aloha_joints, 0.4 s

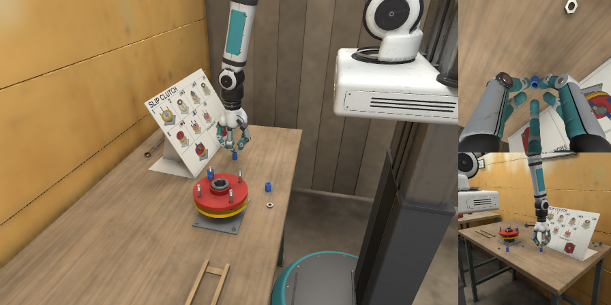R joints 9 51 116 -1 13 8, 481 -63 61, 0 0 -100, 96 -28 0, 33, tips 0 -24 145, 22 -7 145, 14 20 145, -14 20 145, -22 -7 145. Torso joints 893. Base. Camera 191 834 591, 28 -81 -51, -95 -30 -4
[0.149, 0.898, 2.027, -0.010, 0.218, 0.145, 0.21, 0.000, -0.024, 0.145, 0.022, -0.007, 0.145, 0.014, 0.020, 0.145, -0.014, 0.020, 0.145, -0.022, -0.007, 0.145, 0.893, 0.000, 0.000, 0.000]

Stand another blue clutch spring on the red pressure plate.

[0.150, 0.996, 1.972, -0.014, 0.177, 0.161, 0.14, 0.000, -0.025, 0.145, 0.022, -0.007, 0.146, 0.015, 0.020, 0.145, -0.015, 0.020, 0.145, -0.022, -0.007, 0.146, 0.893, 0.000, 0.000, 0.000]
